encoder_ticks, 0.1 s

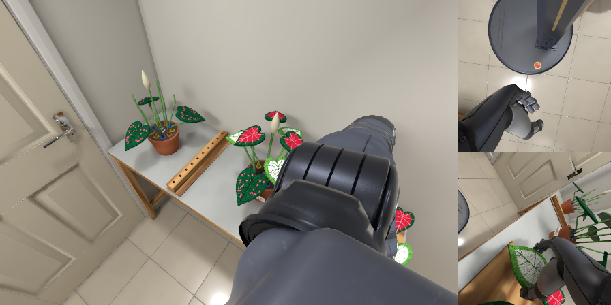R joints -14 69 -107 102 -62 -82 124, -21 -428 877, 0 -39 -92, 99 13 -5, 79, tips 15 1 124, 24 95 126, 6 95 125, -10 40 62, -21 40 55. L joints -7 9 -95 11 37 -13 15, -96 308 594, -61 52 -59, -40 44 80, 21, tips 15 -29 124, 21 -64 125, 4 -65 125, -12 -65 122, -28 -67 109. Torso joints 927. Base. Head -56 49. Camera 94 -65 1636, 37 -55 -75, -83 -56 0
1884,2830,828,3203,1344,1110,3464,79,15,1,124,24,95,126,6,95,125,-10,40,62,-21,40,55,1973,2150,968,2178,2466,1899,2223,21,15,-29,124,21,-64,125,4,-65,125,-12,-65,122,-28,-67,109,927,0,0,2048,1411,2601

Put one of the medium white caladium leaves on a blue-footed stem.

1884,2830,827,3203,1344,1110,3464,64,16,9,125,23,90,126,6,90,125,-10,40,59,-21,40,54,1973,2150,968,2177,2466,1899,2222,21,15,-29,125,21,-64,125,4,-65,126,-12,-65,122,-28,-67,109,927,0,0,2048,1411,2601
